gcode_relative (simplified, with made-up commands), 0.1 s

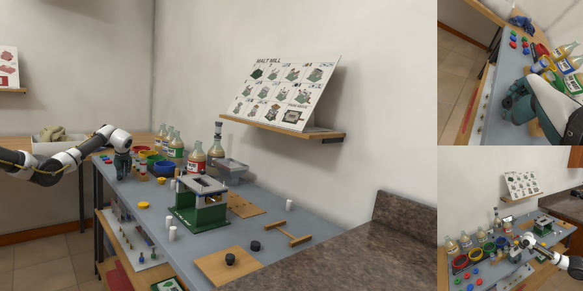R 686 -140 21, 0 0 -100, 74 67 0, 33, tips 15 22 124, 21 70 126, 4 71 126, -13 71 122, -28 74 110. Base. Camera -218 -1048 471, 89 41 -22, 43 -90 8

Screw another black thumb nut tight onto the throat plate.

G91 G1 X0.0 Y0.0 Z0.0 A0.0 B0.0 C0.0 S24.4
M100 (thumb) 0.1 1.5 0.0
M100 (index) 0.0 -2.6 0.0
M100 (middle) 0.0 -3.2 0.0
M100 (ring) 0.0 -2.7 0.0
M100 (little) 0.0 -1.6 0.0
